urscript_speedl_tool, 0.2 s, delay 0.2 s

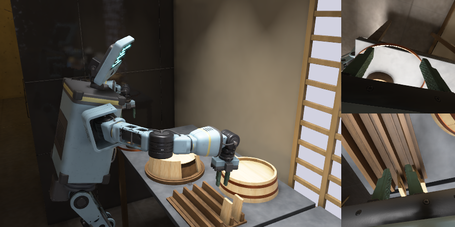R 216 739 1219, -11 99 -3, 94 11 31, 28. L -323 753 2154, 0 100 -2, 89 0 46, 88. Base. Camera 884, 0 32 95, 100 1 0

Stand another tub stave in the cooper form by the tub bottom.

speedl(in_tool([-0.120, -0.015, 0.011, 0.10, -0.05, -0.21]), a=5) # right
rq_move(184) # right
speedl(in_tool([0.000, 0.000, 0.000, 0.00, 0.00, 0.00]), a=5) # left
rq_move(51) # left
set_base([0.000, 0.000, 0.00])
